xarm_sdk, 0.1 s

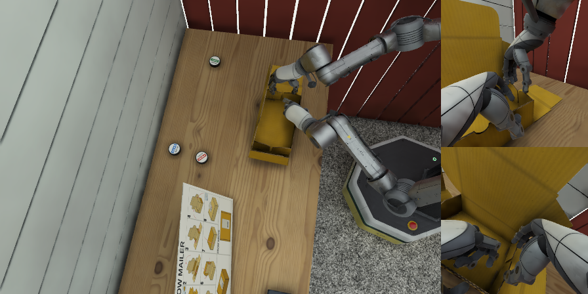R 732 85 91, -9 7 -99, 96 27 -7, 61, tips 12 11 134, 25 91 136, 6 87 134, -11 91 131. L 665 111 67, 18 -58 -80, -97 4 -25, 20, tips 16 -26 122, 17 -76 124, 7 -47 80, -11 -43 71. Base. Camera 570 771 1388, 21 -27 -94, -89 -44 -7
right.set_servo_cartesian([732.4, 85.0, 91.2, -175.8, -5.3, 105.1])
right.set_gripper_position(504)
right.move_thumb(12.1, 11.1, 134.0)
right.move_index(24.7, 90.7, 135.5)
right.move_middle(6.1, 86.9, 134.4)
right.move_ring(-11.1, 91.1, 131.0)
left.set_servo_cartesian([665.3, 111.3, 67.2, -162.4, -33.4, -102.4])
left.set_gripper_position(164)
left.move_thumb(15.6, -25.5, 122.1)
left.move_index(17.3, -76.0, 124.0)
left.move_middle(6.9, -47.4, 80.4)
left.move_ring(-10.7, -43.4, 71.1)
base.move(0.0, 0.0, 0.0)

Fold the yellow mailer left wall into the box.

right.set_servo_cartesian([730.7, 84.3, 80.7, -178.8, -5.1, 105.9])
right.set_gripper_position(525)
right.move_thumb(11.9, 11.0, 133.9)
right.move_index(24.7, 90.2, 135.5)
right.move_middle(6.1, 91.9, 136.4)
right.move_ring(-11.1, 90.9, 131.0)
left.set_servo_cartesian([666.2, 111.7, 66.9, -162.5, -33.4, -102.4])
left.set_gripper_position(148)
left.move_thumb(16.0, -27.3, 121.9)
left.move_middle(7.0, -47.5, 80.5)
left.move_ring(-10.6, -43.4, 71.2)
base.move(0.2, 0.0, 0.0)
